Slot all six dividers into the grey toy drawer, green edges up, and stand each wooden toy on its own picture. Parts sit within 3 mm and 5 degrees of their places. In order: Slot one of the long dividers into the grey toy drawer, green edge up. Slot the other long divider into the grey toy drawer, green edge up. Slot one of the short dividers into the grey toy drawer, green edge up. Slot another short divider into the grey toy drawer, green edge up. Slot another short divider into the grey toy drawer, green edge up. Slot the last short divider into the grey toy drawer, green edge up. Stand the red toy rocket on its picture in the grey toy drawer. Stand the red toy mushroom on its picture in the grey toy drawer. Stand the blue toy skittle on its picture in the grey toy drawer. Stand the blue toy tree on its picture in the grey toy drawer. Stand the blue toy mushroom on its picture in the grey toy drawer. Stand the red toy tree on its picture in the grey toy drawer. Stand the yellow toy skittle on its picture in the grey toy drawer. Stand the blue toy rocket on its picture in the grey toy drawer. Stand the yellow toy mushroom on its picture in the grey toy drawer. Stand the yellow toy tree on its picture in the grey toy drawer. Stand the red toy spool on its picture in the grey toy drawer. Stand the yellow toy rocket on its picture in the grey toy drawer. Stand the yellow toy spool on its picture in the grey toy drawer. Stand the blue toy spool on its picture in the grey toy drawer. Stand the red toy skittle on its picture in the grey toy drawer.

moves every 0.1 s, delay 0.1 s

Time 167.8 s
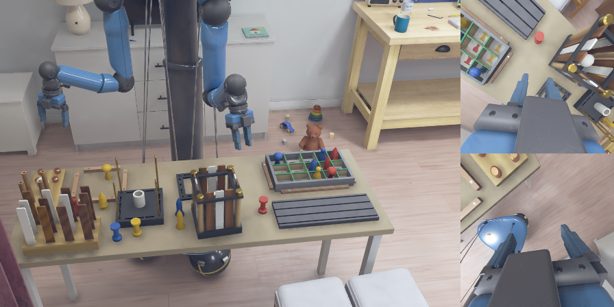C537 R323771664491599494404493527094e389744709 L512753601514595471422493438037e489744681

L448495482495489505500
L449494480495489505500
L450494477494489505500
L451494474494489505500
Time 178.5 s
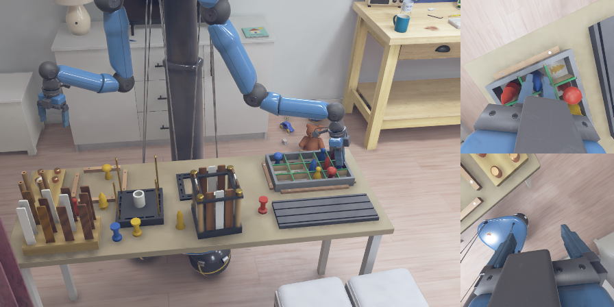C537 R323771664491599494404493527094e389744709 L619796636522597490457500410020e529734665

L500501500
hold
hold
L500501500500500500532
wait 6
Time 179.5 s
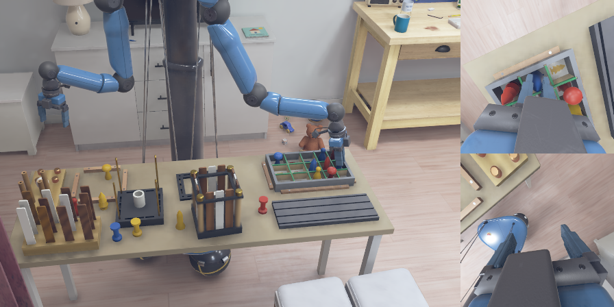C537 R323771664491599494404493527094e389744709 L619796636522597490457500410022e529734665

hold
hold
hold
hold
hold
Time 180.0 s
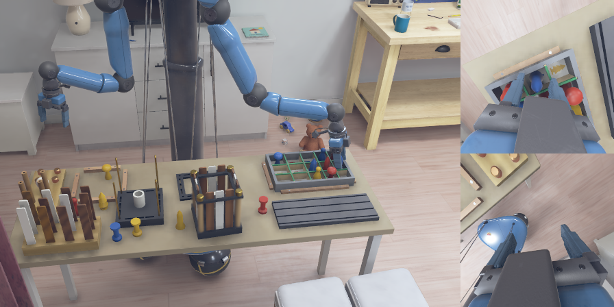C537 R323771664491599494404493527094e389744709 L619796636522597490457500410052e529734665

L500499500
hold
L500495500
L500488500
L497476499500501500500
L491463497
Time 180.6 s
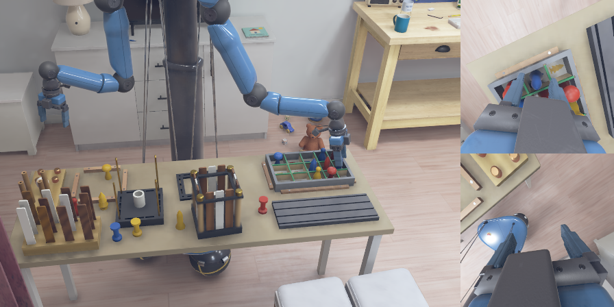C537 R323771664491599494404493527094e389744709 L619792636522597490457500410052e529734665

L480460494500501501500
L467467491500502501500
L457478488501503502500
L451487486501503502500
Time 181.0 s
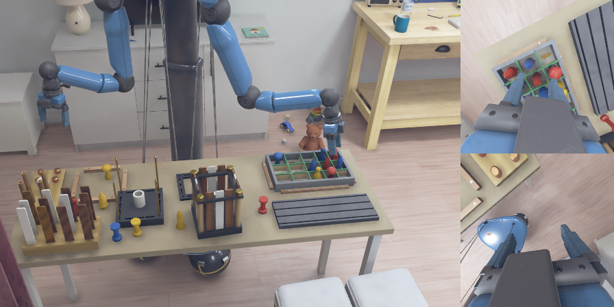C537 R323771664491599494404493527094e389744709 L605776632521597489454500411052e520738666

L448495486501503502500
L447501487501503502500
L447504488501504502500
L447504489501504503500
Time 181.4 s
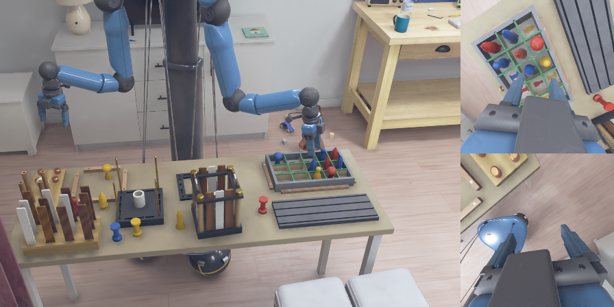C537 R323771664491599494404493527094e389744709 L582775626518598490449500414052e505743669

L447504489501503503500
L447504489501503502500
L446504490501504502500
L447504491501504502500
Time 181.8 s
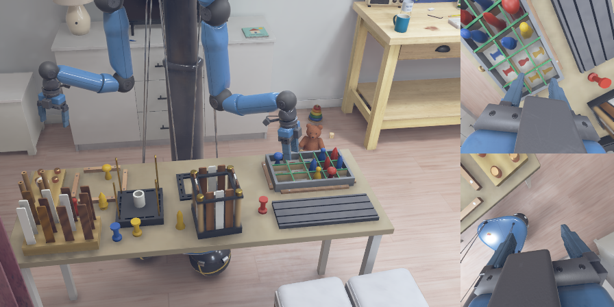C537 R323771664491599494404493527094e389744709 L562777621515598491446500416052e495744673

L447504492501503503500
L447504493501503503500
L446505493501504502500
L446505493501504502500
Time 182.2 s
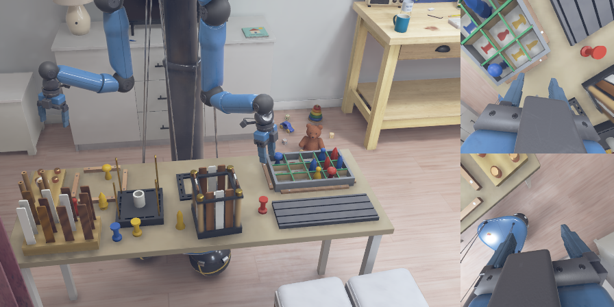C537 R323771664491599494404493527094e389744709 L539778618512599492441500419052e486744682

L446504494501503502500
L446504495501503503500
L446504495501504503500
L446504496501504502500
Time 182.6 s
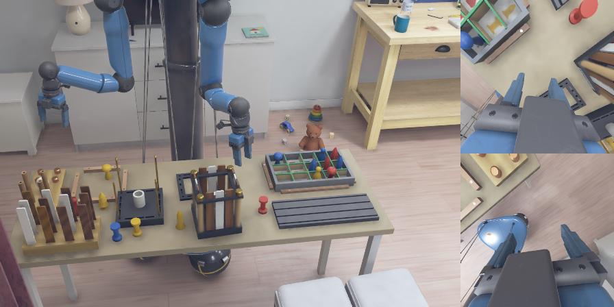C537 R323771664491599494404493527094e389744709 L512780615509599493437500423052e485743692

L446504497501503502500
L446504497501503503500
L446504498502504503500
L446504498502504502500
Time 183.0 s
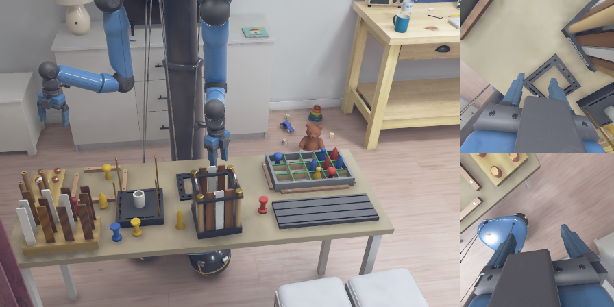C537 R323771664491599494404493527094e389744709 L489782614506600495433501426052e491743694

L445504499501503502500
L445504500501503503500
L446504501502503503500
L445504501502503502500
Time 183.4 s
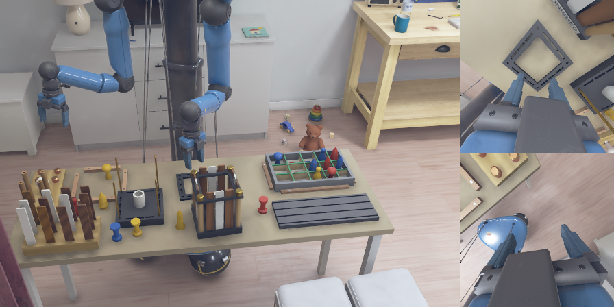C537 R323771664491599494404493527094e389744709 L465783613504600497429501429052e493744687

L445504502502504502500
L445504502502504503500
L445503503501503503500
L445503504501503502500
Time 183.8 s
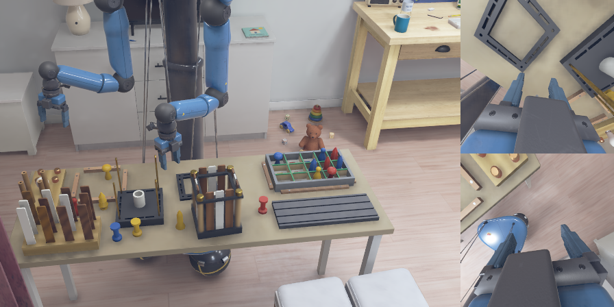C537 R323771664491599494404493527094e389744709 L442785614502600499425500433052e489744676

L445503505501503502500
L445504505501504502500
L446504505501504501500
L446503506500503501500
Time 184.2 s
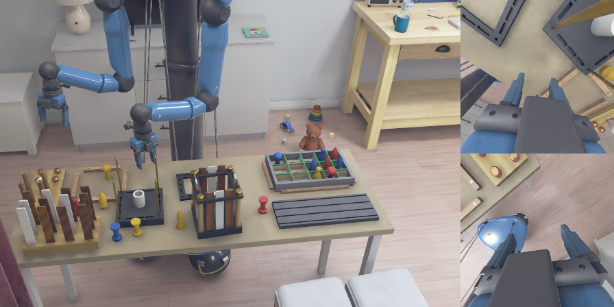C537 R323771664491599494404493527094e389744709 L421786616501600500422500437052e481744670

L445503507500503501500
L446503508500503500500
L449503507500503501500
L454502507500503501500
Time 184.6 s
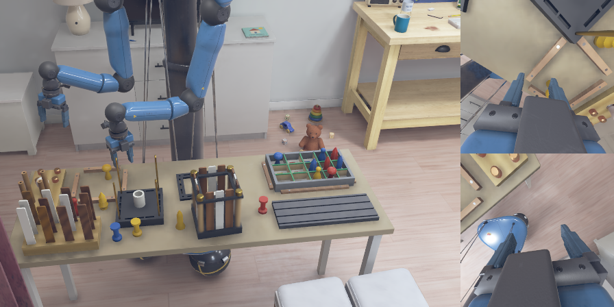C537 R323771664491599494404493527094e389744709 L398788619501600500419501441052e466740662

L463502506500503501500
L474501504
L485500503
L492500501
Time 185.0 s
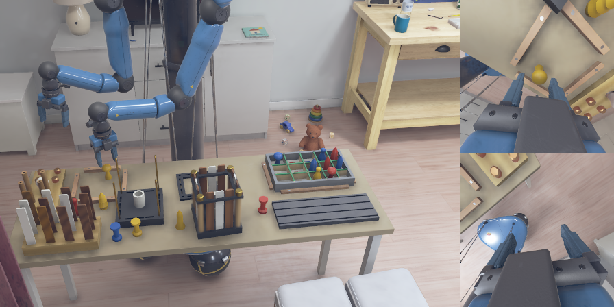C537 R323771664491599494404493527094e389744709 L383789622500600500418500443052e454735659

hold
hold
L500499500
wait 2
L500506500
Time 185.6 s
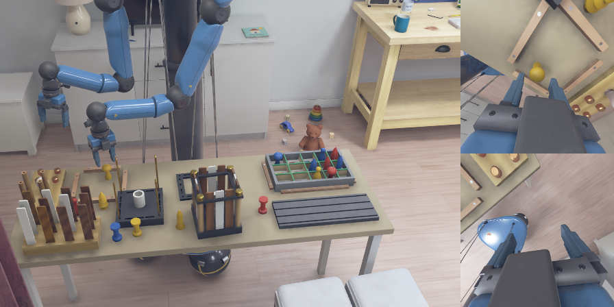C537 R323771664491599494404493527094e389744709 L382789622500600500418500443052e453735659

L500514500
L501520500
L501521500
L500515500
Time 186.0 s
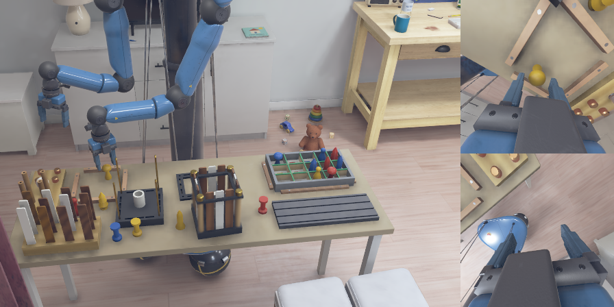C537 R323771664491599494404493527094e389744709 L382794622500600500418500443052e453735659

L500507500
L500502500500501500500
hold
hold
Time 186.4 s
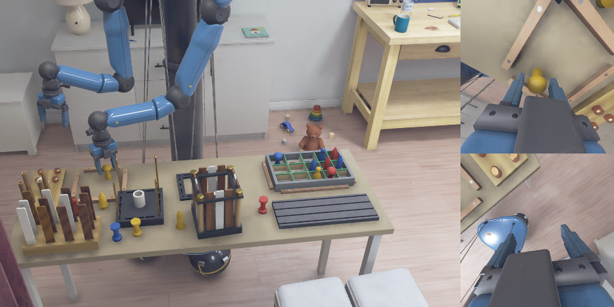C537 R323771664491599494404493527094e389744709 L382799622500600500417500444052e453735659

L500499500500500500460
L500500500500500500460
L500500500500500500460
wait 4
L500500500500500500460
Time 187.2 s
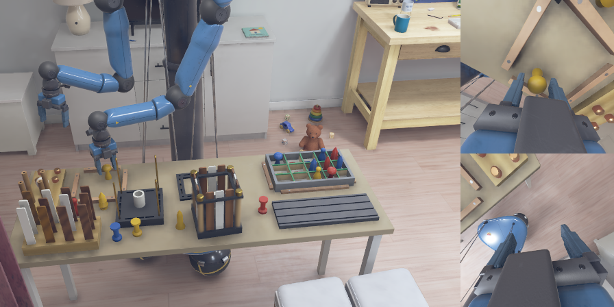C537 R323771664491599494404493527094e389744709 L382799622500600500417500444038e453735659

L500500500500500500490
L500500500500500500490
L500500500500500500490
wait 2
L500499500
L500497500
L500491500
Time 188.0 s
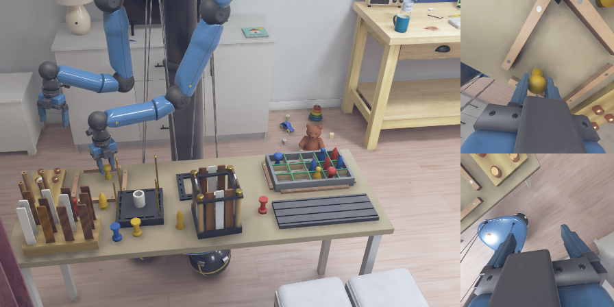C537 R323771664491599494404493527094e389744709 L382798621500600500417500444035e453735658

L501482500
L505470499
L511462497
L525468495
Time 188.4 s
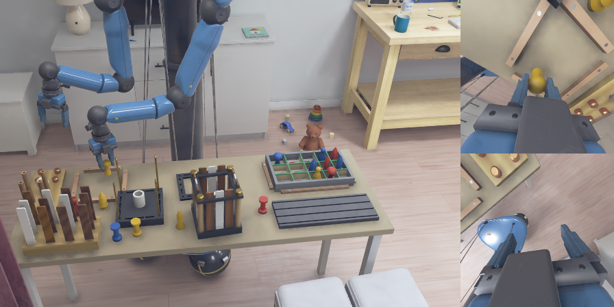C537 R323771664491599494404493527094e389744709 L384788621500600500417500444035e455735659

L538480492
L548491490
L553498490
L555502491
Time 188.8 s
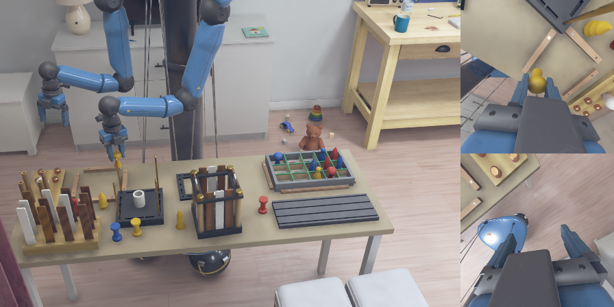C537 R323771664491599494404493527094e389744709 L398781618500600500417500444035e464739661

L555502492
L555502493
L555502494
L555502495
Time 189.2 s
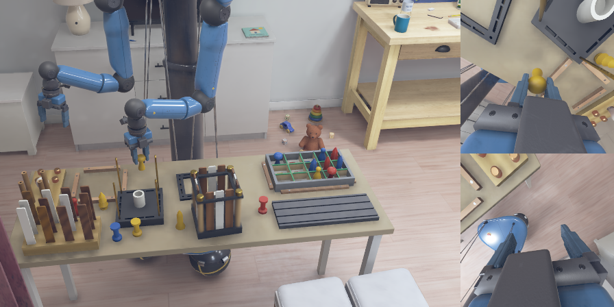C537 R323771664491599494404493527094e389744709 L425781615500600500417500444035e482744670

L555502495
L555502496
L555502497
L556502498
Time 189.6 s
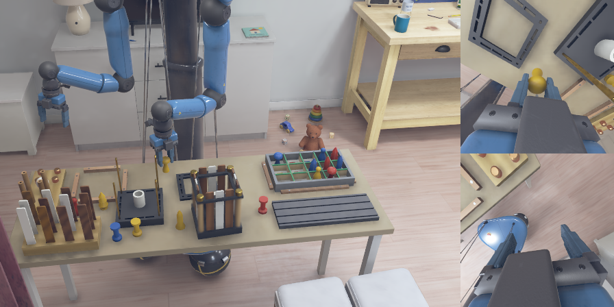C537 R323771664491599494404493527094e389744709 L446782613499600500417500444035e489744677

L556502498
L555502499
L555502500
L555502500
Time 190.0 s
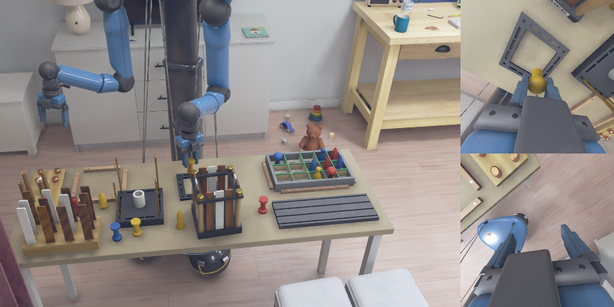C537 R323771664491599494404493527094e389744709 L473782613499600500417499444035e492744689

L556502500
L556502500
L556502501
L556502501
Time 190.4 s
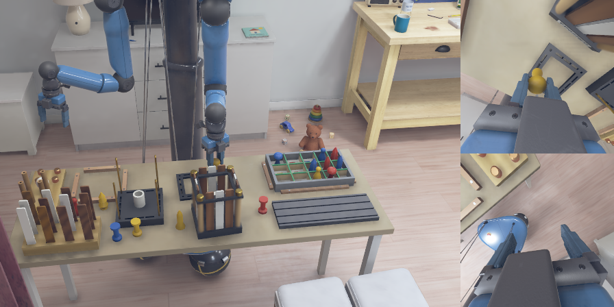C537 R323771664491599494404493527094e389744709 L494783613499600500417499444035e488743691

L556502501
L556502502
L556502502
L556502501
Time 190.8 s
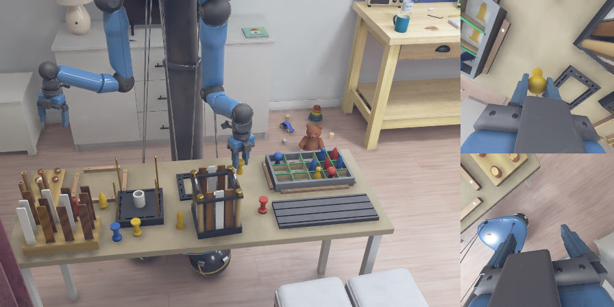C537 R323771664491599494404493527094e389744709 L521784614499600500417499444035e487744683

L556502501
L556501501
L556501501
L556502501
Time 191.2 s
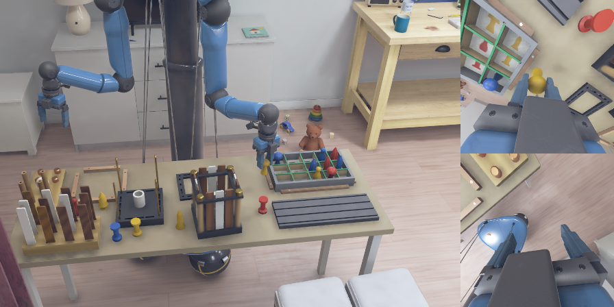C537 R323771664491599494404493527094e389744709 L542784615499600500417499444035e492744674

L556502501
L552501500
L545501500
L534500500
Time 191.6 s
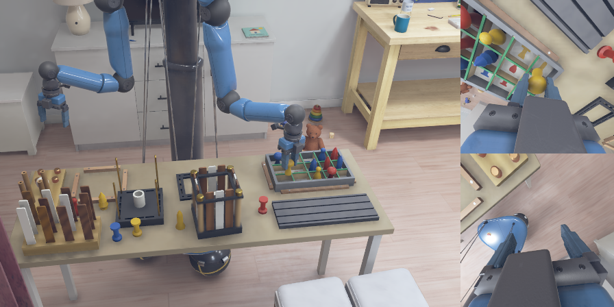C537 R323771664491599494404493527094e389744709 L568785616500600500417500444035e508741664

L522500500
L511500500
L505500500
L502499500
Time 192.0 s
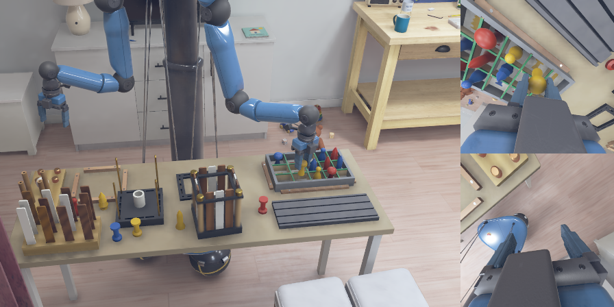C537 R323771664491599494404493527094e389744709 L576785616500600500417500444035e512740662

hold
hold
hold
L500505500
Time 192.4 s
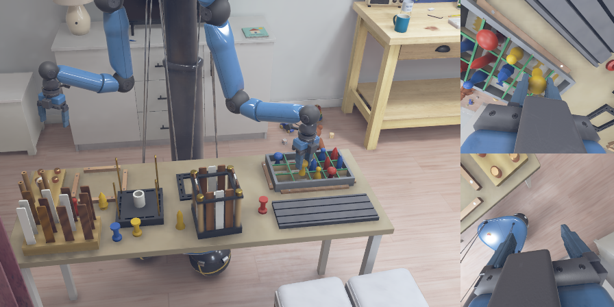C537 R323771664491599494404493527094e389744709 L577785616500600500417500444035e512740662

L499511500
L499517500
L500521500
L500520500
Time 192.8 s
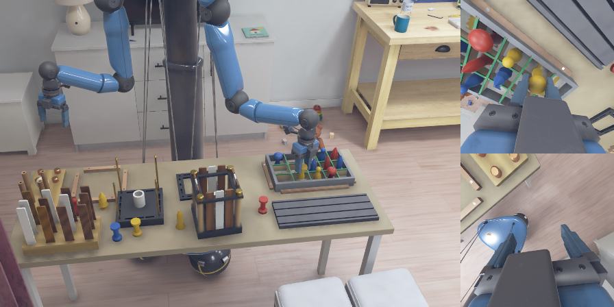C537 R323771664491599494404493527094e389744709 L576792616500600500417500444035e511740662

L500516500
L500509500
L500504500
hold
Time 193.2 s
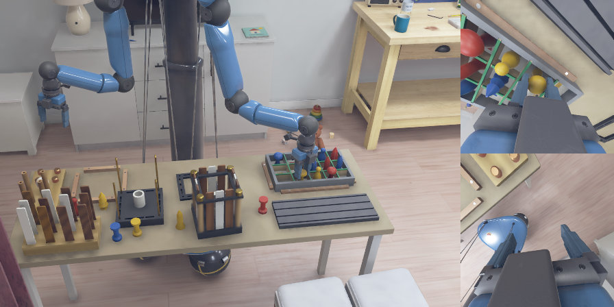C537 R323771664491599494404493527094e389744709 L577797616500600500417500444035e511740662

hold
hold
L499501500500500501513
hold
hold
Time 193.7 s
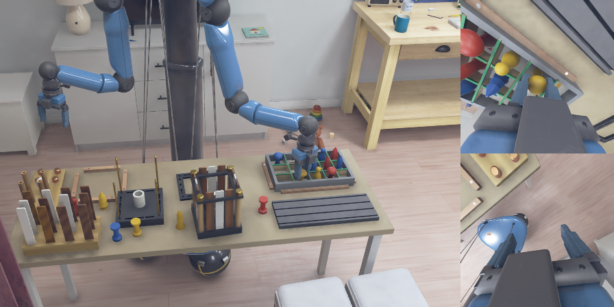C537 R323771664491599494404493527094e389744709 L577797616500600500417500444035e511740662

hold
hold
hold
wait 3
L500499500
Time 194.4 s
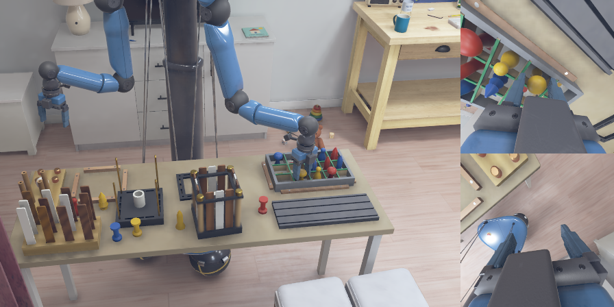C537 R323771664491599494404493527094e389744709 L576797616500600500417500444048e511740662

L500494500
L500487500
L495479499
L487469498
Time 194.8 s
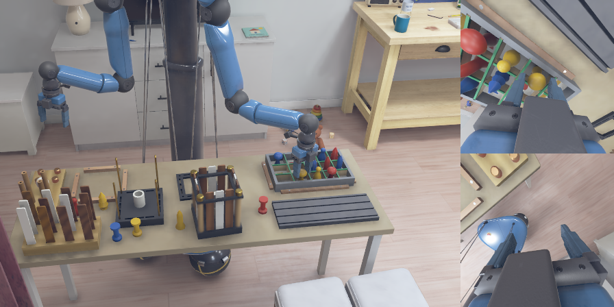C537 R323771664491599494404493527094e389744709 L576792616500600500417500444048e511740662

L474466496
L462470493
L454476491500500499500
L450482490499500499500
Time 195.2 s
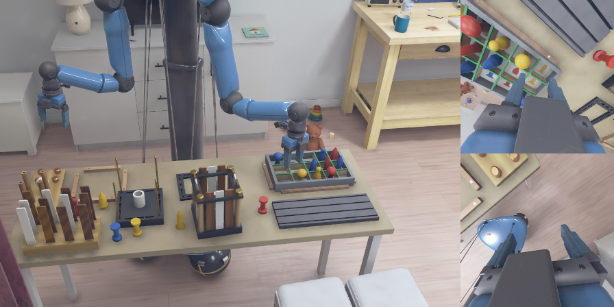C537 R323771664491599494404493527094e389744709 L561778613501600500417501444048e503742665

L449486490497500498500
L449488490496499498500
L449488489495500498500
L448488489495500499500
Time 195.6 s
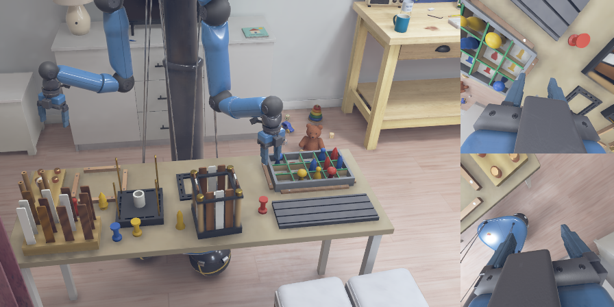C537 R323771664491599494404493527094e389744709 L541773609504600495417501444048e495744670

L448489489495500500500
L448489489495500501500
L448489488495500501500
L447489489495500502500
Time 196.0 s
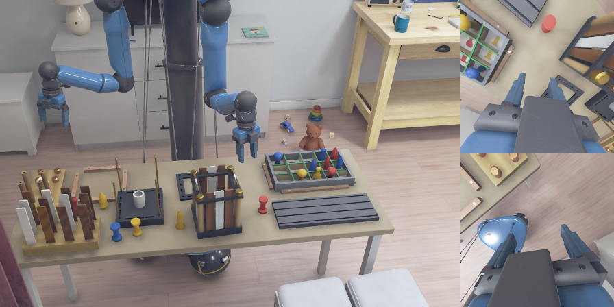C537 R323771664491599494404493527094e389744709 L516767603506599487417497444048e489744678

L447488489495500503500
L447488489495501504500
L447489488495501504500
L447489488495500505500
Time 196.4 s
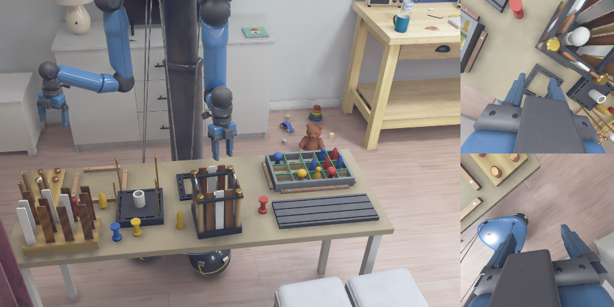C537 R323771664491599494404493527094e389744709 L496763598502598481417491445048e489744679

L446488489496500505500
L446488489497501505500
L446488489497501506500
L446488488497501506500
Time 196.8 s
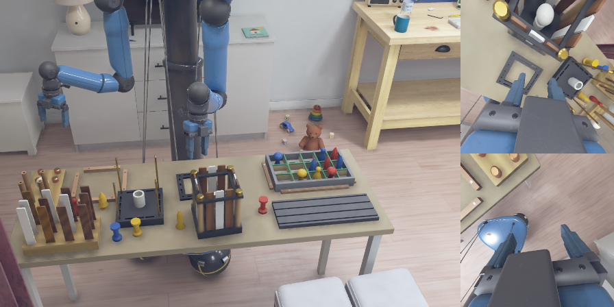C537 R323771664491599494404493527094e389744709 L472758594496597475418483446048e489744675

L446488489498501506500
L446488489499501506500
L446488489499500505500
L446488489499500505500
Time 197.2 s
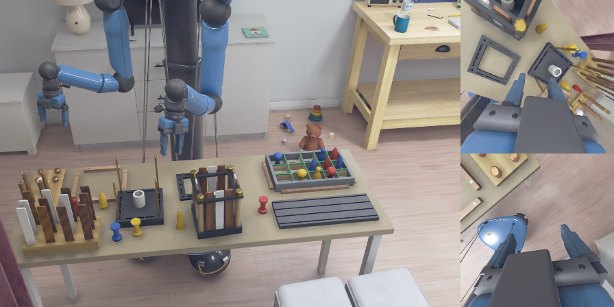C537 R323771664491599494404493527094e389744709 L449752589488595473419475447048e484743665

L446488490500501505500
L446488490501501504500
L447488490502501503500
L447488491503501502500
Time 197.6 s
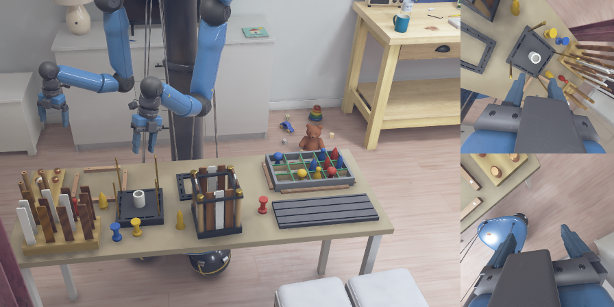C537 R323771664491599494404493527094e389744709 L423747583482595474420471448048e471738651

L447491491504500501500
L448495491506500499500
L455501493508501496500
L468507496508501494500
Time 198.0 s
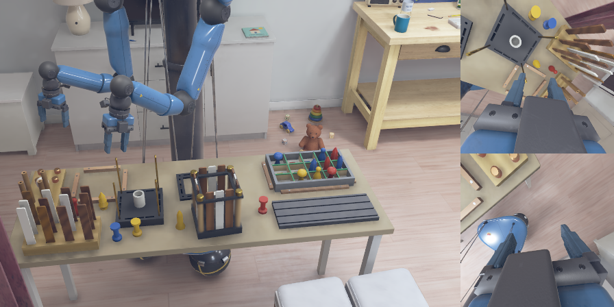C537 R323771664491599494404493527094e389744709 L401745580485597483419478446048e456729640

L477512498508500493500
L480513498508500493500
L481521498508500493500
L481535498507500494500
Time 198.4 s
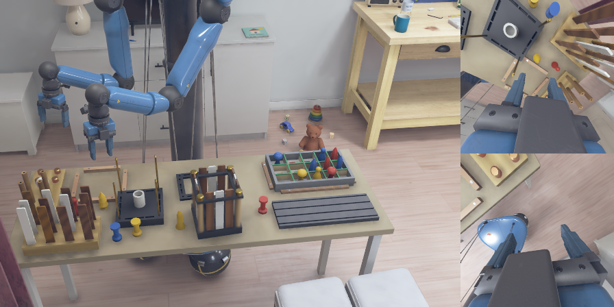C537 R323771664491599494404493527094e389744709 L392750579494600494417492444048e448723636

L485547498505500495500
L492552499
L498550500
L500546500
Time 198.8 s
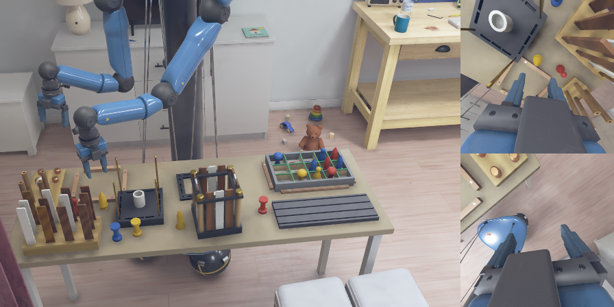C537 R323771664491599494404493527094e389744709 L387773578501600500417501444048e444719633

L501537500
L501526500
L500515500
L500507500
